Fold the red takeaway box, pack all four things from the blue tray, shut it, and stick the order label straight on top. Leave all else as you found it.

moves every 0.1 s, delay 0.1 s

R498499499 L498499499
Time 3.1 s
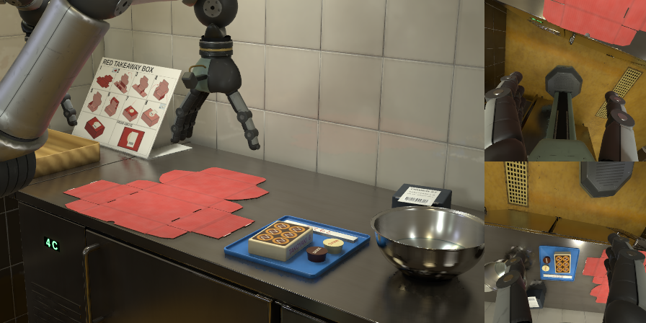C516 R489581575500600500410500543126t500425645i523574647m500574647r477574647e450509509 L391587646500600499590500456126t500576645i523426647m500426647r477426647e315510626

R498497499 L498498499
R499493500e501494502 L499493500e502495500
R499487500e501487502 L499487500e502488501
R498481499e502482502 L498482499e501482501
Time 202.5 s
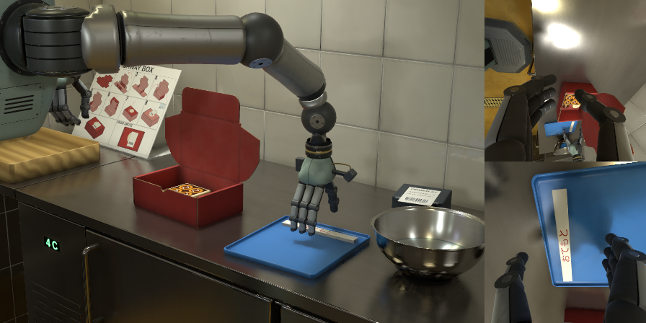C516 R543646646504600505442506419120t500430646i523568647m500568647r477568647e505538585 L395600706529596504556480580029t500524645i523478647m500477646r477477646e302515708

R499499499499500500500t500503500i500496500m500496500r500496500
R499499499499500501500t500506500i500496500m500496500r500496500
R499500500t500503500i500496500m500496500r500496500
Rt500505499i500496499m500496499r500496499
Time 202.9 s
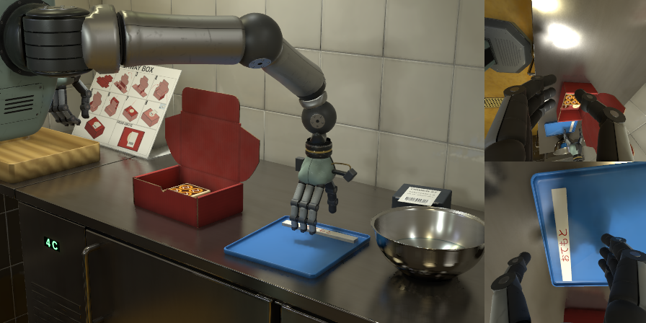C516 R543646646503600504442504419111t500434646i523563647m500563647r477563647e505538586 L395600706529596504556480580029t500524645i523478647m500477646r477477646e302515708

Rt500505499i500496499
R500499498499500500500i500496500m500496500r500496500
R500499498499500501500t500507500i500495500m500495500r500495500
R499499499t500509500i500494500m500494500r500494500
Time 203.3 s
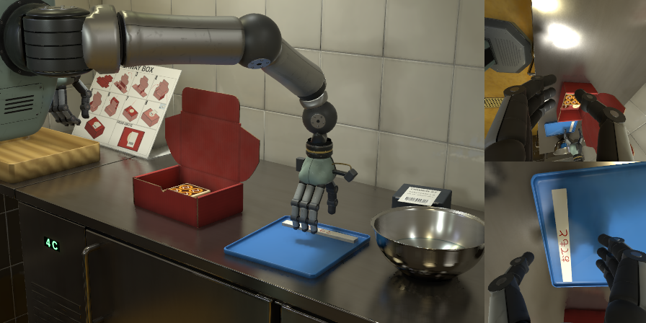C516 R543646646502600503442503418102t500439645i523558646m500559647r477559647e505538587 L395600706529596504556480580029t500524645i523478647m500477646r477477646e302515708

Rm500495500r500495500
R499499500499500500500t500508500i500495500m500495500r500495500
R499499499i500494500m500495500r500495500
Rt500507500i500494500m500495500r500495500
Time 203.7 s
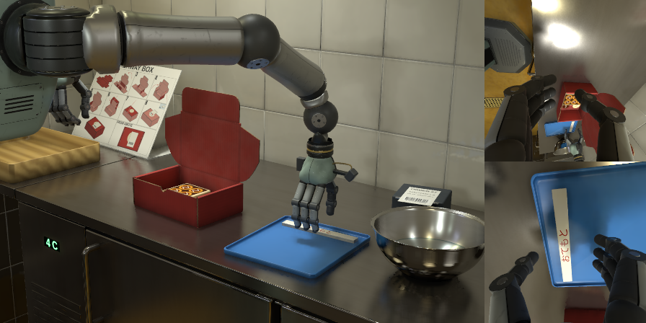C516 R543646646502600502442502418087t500448645i523552646m500553646r477553646e504539588 L395600706529596504556480580029t500524645i523478647m500477646r477477646e302515708

R499500498500500501500i500494500m500495500r500495500
Rt500507500i500494500m500495500r500495500
R499500499499500501500i500494500m500495500r500495500
Rt500507500i500495500m500495500r500495500
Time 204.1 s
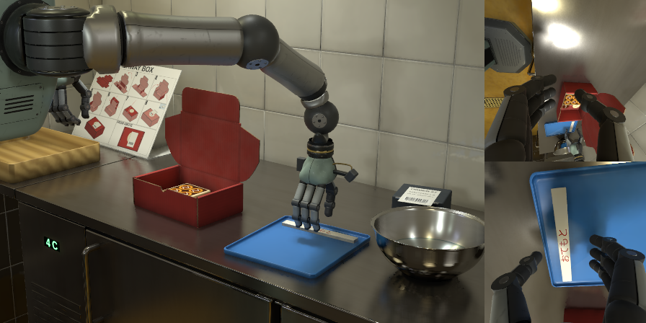C516 R543646646500600501442501418075t500454645i523545646m500547646r477547646e504539589 L395600706529596504556480580029t500524645i523478647m500477646r477477646e302515708

Ri500495500m500495500r500495500
Rt500507500i500495500m500495500r500495500
Rt500504500i500495500m500495500r500495500
R500499499499500501500t500504500i500495500m500495500r500495500
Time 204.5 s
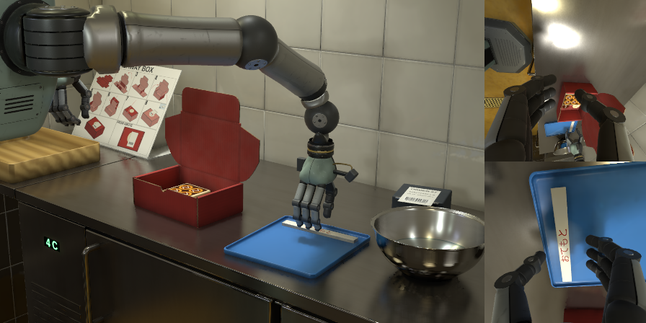C516 R543646646500600501442500418064t500460645i523540646m500541646r477541646e503540590 L395600706529596504556480580029t500524645i523478647m500477646r477477646e302515708

R500500499t500505500i500495500m500495500r500495500
Rt500505500i500495500m500495500r500495500
Rt500505500i500495500m500495500r500495500
R499500498500500500500t500505500i500495500m500495500r500495500
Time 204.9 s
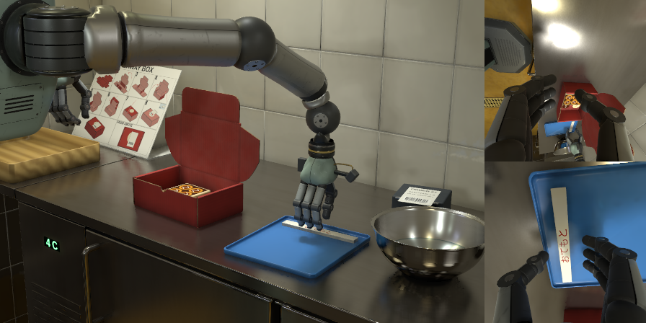C516 R543647646499600499442499418054t500465645i523534646m500536646r477536646e502540592 L395600706529596504556480580029t500524645i523478647m500477646r477477646e302515708

Rt500505500i500495500m500495500r500495500
R499503499499500500500t500505500i500495500m500495500r500495500
R499506499t500505500i500495500m500495500r500495500
R498508499500500500500t500506500i500495500m500495500r500495500
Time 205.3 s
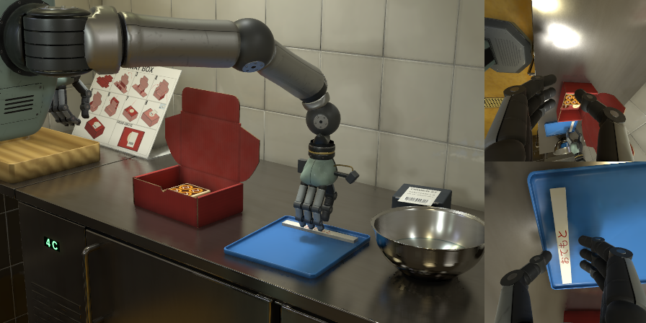C516 R543648646499600499442498418043t500469645i523529646m500531647r477531647e502541593 L395600706529596504556480580029t500524645i523478647m500477646r477477646e302515708

R499508498i500496500m500495500r500495500
R500507498i500497500m500495500r500495500
R499506498t500504499i500499500m500499500r500499500
R499504499t500501500m500499500r500499500
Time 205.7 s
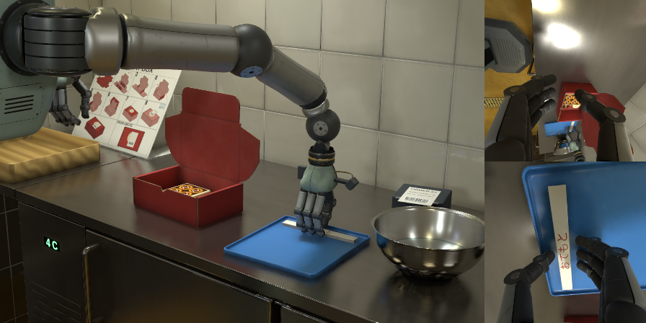C516 R543652646499600499442498418033t500474645i523524646m500525647r477525647e501544594 L395600706529596504556480580029t500524645i523478647m500477646r477477646e302515708

R499501499i500499500m500499500r500499500
hold
Rt500499500
Rt500499500
Rt500502500i500498500m500497500r500497500
R498501498t500503500i500499500m500499500r500499500
Rt500506498i500498499m500497499r500497499
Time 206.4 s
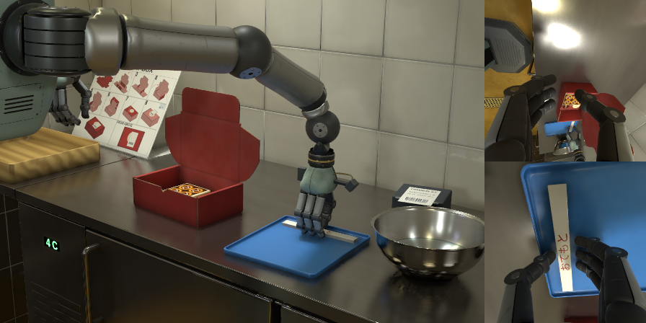C516 R543652646499600499442499418029t500476645i523523646m500523646r477523646e501544594 L395600706529596504556480580029t500524645i523478647m500477646r477477646e302515708

Rt500511497i500495499m500496499r500496499 L500499499
Rm500495499r500495499
Rt500505499i500497500m500497500r500497500
R499500498t500505498i500497499m500497499r500496499
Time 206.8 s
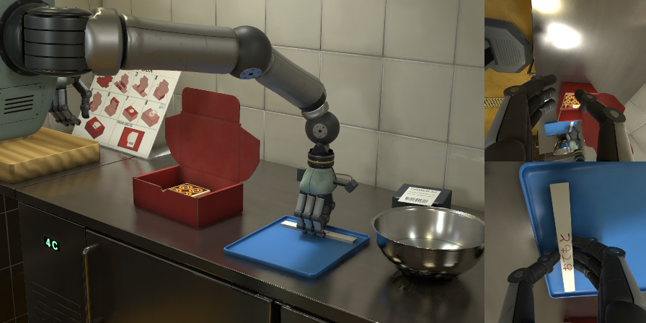C516 R543653646499600499442498418018t500483643i523519646m500519646r477520646e501545594 L395600706529596504556480580029t500524645i523478647m500477646r477477646e302515708

hold
Rt500506498i500496499m500496499r500496499
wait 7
R499498498
R499495498
R499491499
R499488498
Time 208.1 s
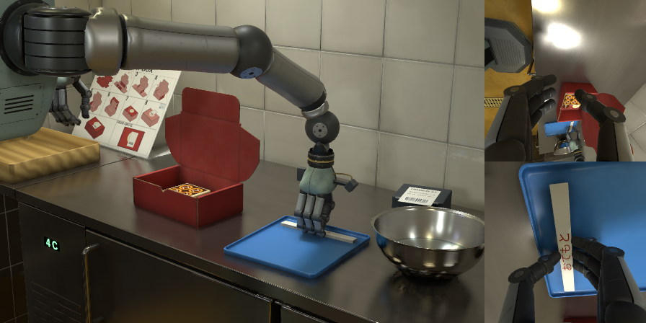C516 R543652646499600499442498418015t500485642i523518645m500518645r477518645e501544594 L395600706529596504556480580029t500524645i523478647m500477646r477477646e302515708

R498484497t500504500i500497500m500497500r500497500
R497481497
R496476497501501499500t500495504i500501502m500501502r500501502
R495474496t500497504i500499502m500499502r500498502
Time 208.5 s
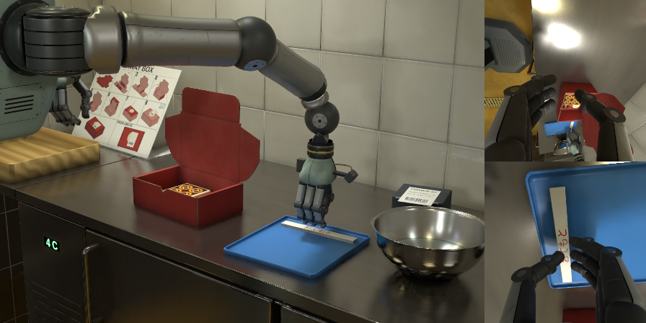C516 R542646645499600499442498418007t500490641i523514645m500515645r477515645e503539591 L395600706529596504556480580029t500524645i523478647m500477646r477477646e302515708

R496483496501500500500t500499503i500498501m500498501
R498494498i500496500m500495500r500495500
Rt500502499i500499499m500498499r500498499
Rt500505498i500497499m500497499r500497499
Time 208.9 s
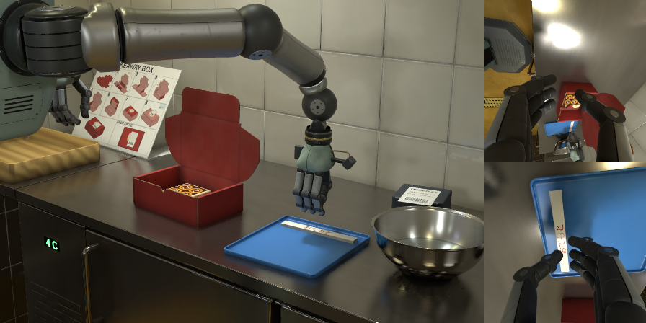C516 R541639644500600500442500419008t500488645i523513647m500513647r477513647e505534586 L395600706529596504556480580029t500524645i523478647m500477646r477477646e302515708

R500502498t500503498i500498499m500499499
R500505498t500499500i500499500m500500501r500499500
R501508499499500500500t500493501i500504501m500504501r500505500
R501509499499500501500t500495502i500502501m500501501r500502501
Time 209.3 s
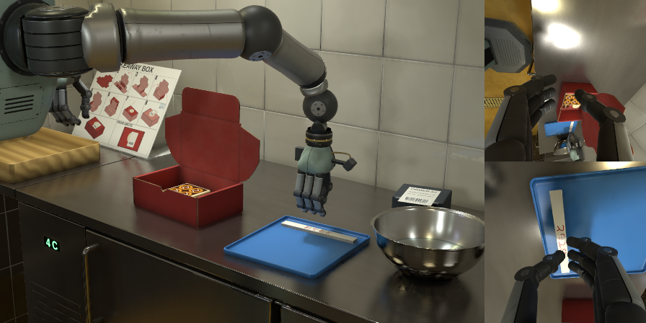C516 R541640644500600500442500419003t500491643i523511646m500511646r477511646e505535587 L395600706529596504556480580029t500524645i523478647m500477646r477477646e302515708

R501509500t500493501i500505501m500504500r500505501
R500509499t500498501i500501501m500501500r500501501
R500509499499499500500t500495500i500504500m500504500r500504500
R501509499t500499500i500500499m500501500r500500499
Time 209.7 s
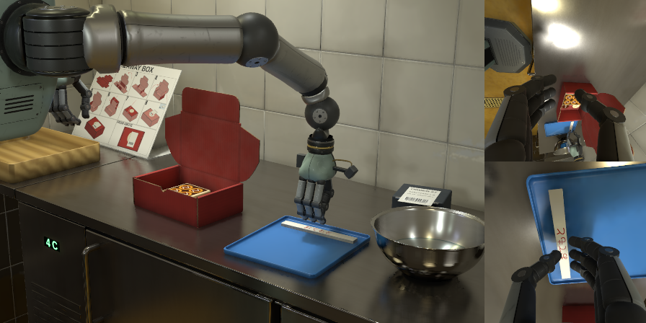C516 R542645645498600499442498419012t500484645i523515647m500514647r477515647e503539590 L395600707529596504556480580029t500524645i523478647m500477646r477477646e302515708

R500511500499500501500t500496500i500503500m500504500r500503500
R500512500t500494500i500506500m500506500r500506500
R499511500t500492500i500508500m500507500r500508500
R499510499t500499500i500501500m500499500r500501500
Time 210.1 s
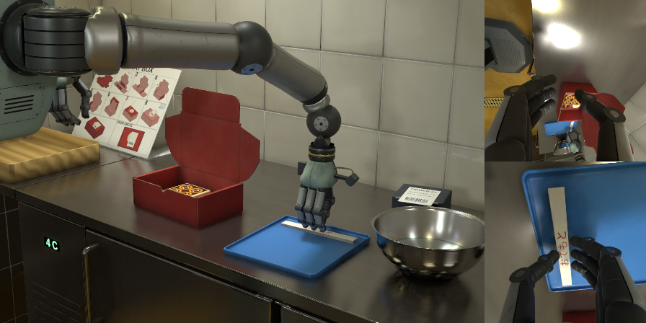C516 R543650645497600497442496419019t500481645i523517647m500518647r477517647e501543595 L395600706529596504556480580029t500524645i523478647m500477646r477477646e302515708

R499507497t500499500i500501500m500501500r500501500
R497503495500500500500t500499500i500501500m500501500r500501500
R495503492499500501500t500498500m500503500
R494503491t500498500
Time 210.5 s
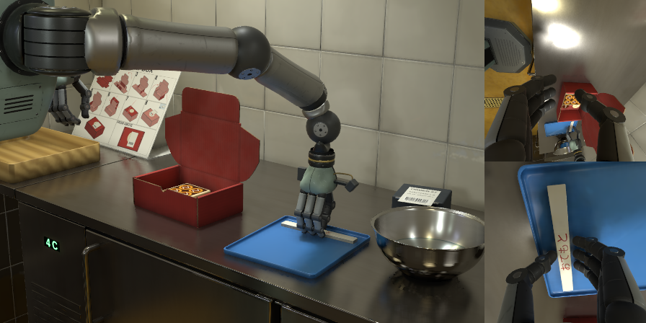C516 R542652645498600498442497419025t500477645i523521647m500520647r477521647e500545595 L394600706529596504556480580029t500524645i523478647m500477646r477477646e302515708

R495505492
R496508493
R497508494498500501500
R497508494
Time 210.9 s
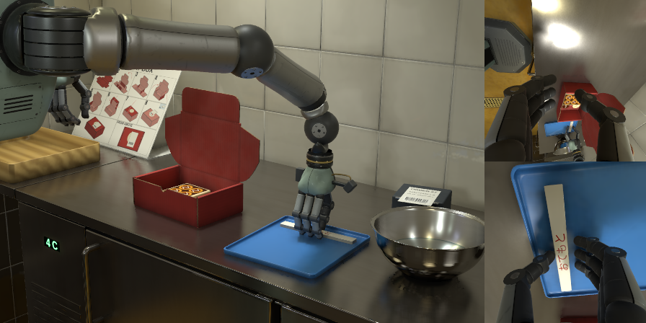C516 R541652644498600498442497419030t500474645i523522646m500522647r477522647e502544592 L394600706529596504556480580029t500524645i523478647m500477646r477477646e302515708

Rt500502500
Rt500502501
hold
Rt500502501
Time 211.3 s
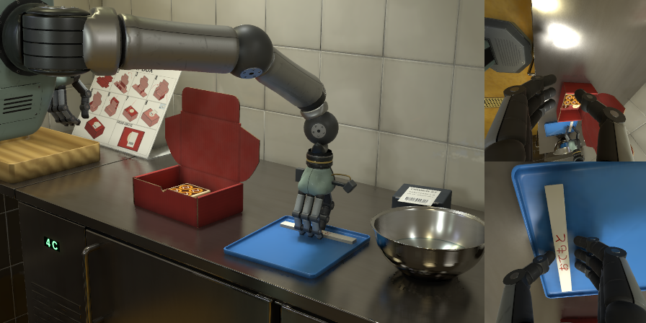C516 R542652644498600498442497419030t500475644i523522646m500522647r477522647e502544593 L394600707529596504556480580029t500524645i523478647m500477646r477477646e302515708

hold
L501498498
Rt500502501
hold
Rt500502501
hold
R497508494
R498506496t500502500m500499500
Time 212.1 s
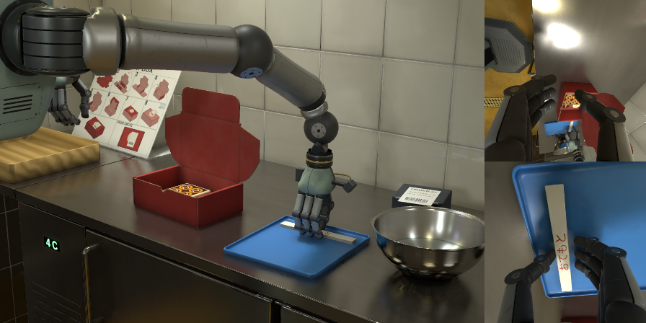C516 R542652644498600498442497419029t500475645i523522646m500522647r477522647e502544592 L394600706529596504556480580029t500524645i523478647m500477646r477477646e302514708

R499505498t500502500i500499500m500498500r500499500
R500504499t500503499m500498499r500498499
R499503499t500506498i500496499m500496499r500496499
Rt500508498i500495499m500495499r500494499
